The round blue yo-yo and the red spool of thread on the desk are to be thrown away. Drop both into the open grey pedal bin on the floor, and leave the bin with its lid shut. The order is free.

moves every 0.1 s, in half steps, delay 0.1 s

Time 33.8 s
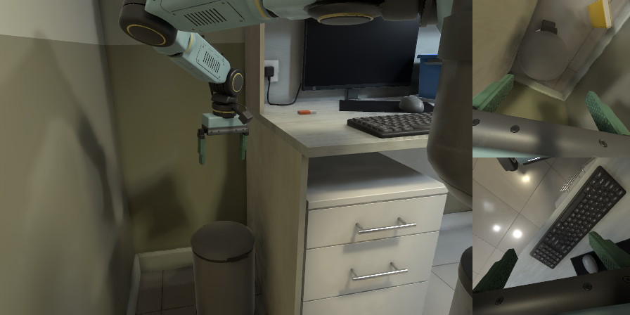C519 R635480420499600500411500546110e671438356 L490573458492600504411494455110e466484396

hold
hold
hold
hold
hold
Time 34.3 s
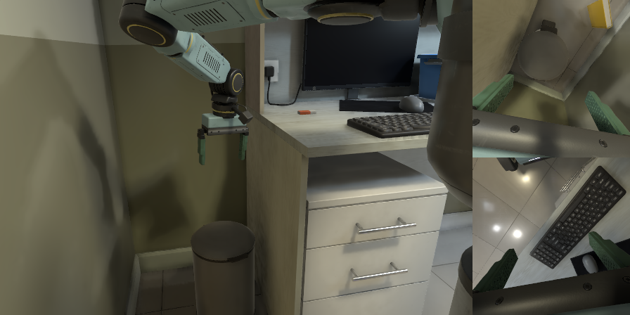C519 R635480420499600500411500546110e671438356 L490573459492600504411494455110e467484396

done
